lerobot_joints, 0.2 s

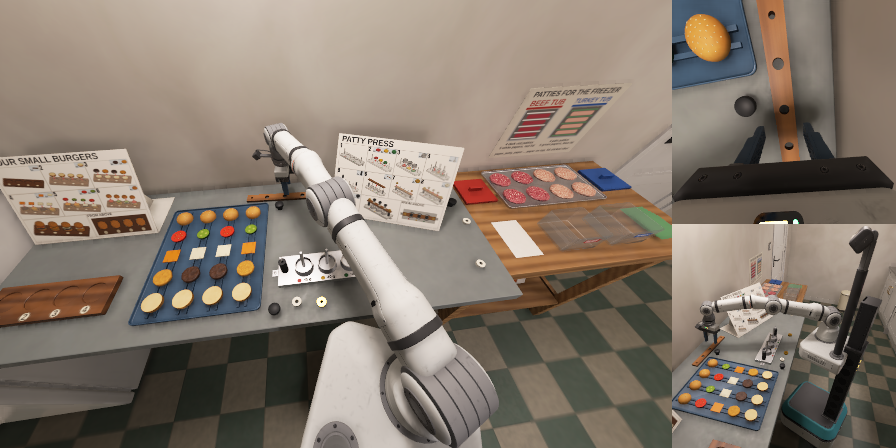R joints -44 73 27 1 79 -63, 613 535 65, 0 3 -100, 96 29 1, 54. Torso joints 540. Base. Head 15 52. Camera -3 169 684, 60 16 -78, 25 -97 0
{"j1.pos": -43.8, "j2.pos": 72.8, "j3.pos": 26.7, "j4.pos": 1.0, "j5.pos": 79.4, "j6.pos": -63.3, "grip.pos": 49, "t1.pos": 539.5, "forward.pos": 0.0, "left.pos": 0.0, "turn_left.pos": 0.0, "pan.pos": 14.5, "tilt.pos": 51.5}

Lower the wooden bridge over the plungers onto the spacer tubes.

{"j1.pos": -44.1, "j2.pos": 74.7, "j3.pos": 24.3, "j4.pos": -0.1, "j5.pos": 80.7, "j6.pos": -66.3, "grip.pos": 49, "t1.pos": 539.6, "forward.pos": 0.1, "left.pos": 0.0, "turn_left.pos": 0.0, "pan.pos": 14.5, "tilt.pos": 51.5}
